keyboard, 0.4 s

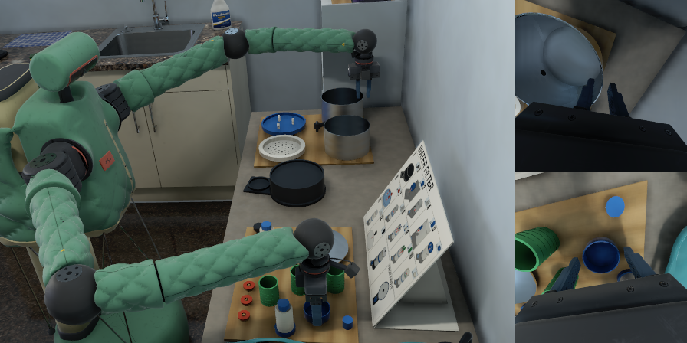R 62 947 887, 1 100 0, -8 0 -100, 80. L 333 855 1860, 0 100 0, 100 0 0, 26. Base. Camera 984, -4 53 85, 100 8 0

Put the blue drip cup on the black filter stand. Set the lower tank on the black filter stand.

R> f5 L> f21
